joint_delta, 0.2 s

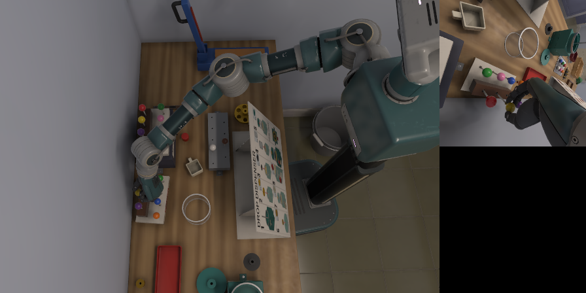R joints 70 11 -87 42 -86 51 54, 722 -3 145, 70 3 -71, -56 64 -52, 15, tips 14 29 124, 25 58 126, 6 59 126, -10 43 56, -22 42 51. Torso joints 874. Camera 514 282 1268, -7 -33 -94, -98 19 1

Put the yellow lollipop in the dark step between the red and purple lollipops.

R500500500500500500500485t501510497i499494498m500496499r500500500l500500500
